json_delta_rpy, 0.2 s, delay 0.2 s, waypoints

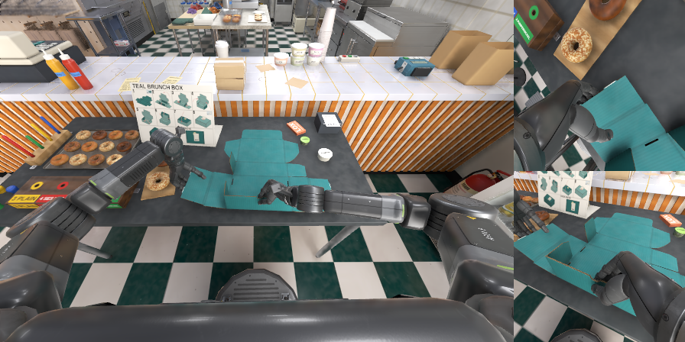R 386 -22 83, -9 56 -82, 100 7 -6, 0, tips 17 36 123, 20 49 125, 3 47 123, -12 45 121, -27 49 109. L 488 243 75, -3 -57 -82, -4 -82 57, 70, tips 15 -4 124, 21 -89 125, 4 -89 125, -12 -90 122, -27 -92 108. Base. Head -1 51. Camera 70 -1 655, 62 -1 -78, -2 -100 0

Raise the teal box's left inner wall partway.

{"right": {"position": {"x": -5.0, "y": 1.3, "z": -32.9}, "rotation": {"roll": 0.1, "pitch": -0.3, "yaw": 0.1}, "thumb": {"thumb_x": 4.1, "thumb_y": 33.1, "thumb_z": -17.6}, "index": {"index_x": -1.1, "index_y": -19.7, "index_z": -10.5}, "middle": {"middle_x": 1.2, "middle_y": -5.4, "middle_z": -3.1}, "ring": {"ring_x": 0.8, "ring_y": -3.2, "ring_z": -1.8}}, "left": {"position": {"x": -5.8, "y": -26.1, "z": 40.0}, "rotation": {"roll": 1.6, "pitch": -6.1, "yaw": -1.8}, "grip": 0.72, "thumb": {"thumb_x": 0.2, "thumb_y": -0.4, "thumb_z": 0.0}, "index": {"index_x": -0.4, "index_y": 0.6, "index_z": 0.5}, "middle": {"middle_x": 0.0, "middle_y": 0.3, "middle_z": 0.2}, "ring": {"ring_x": -0.1, "ring_y": -0.3, "ring_z": 0.0}, "little": {"little_x": -0.1, "little_y": 0.3, "little_z": 0.4}}, "base": {"forward": 0.2, "left": 0.4, "turn_left": 0.0}, "head": {"pan": 0.1, "tilt": 0.0}}
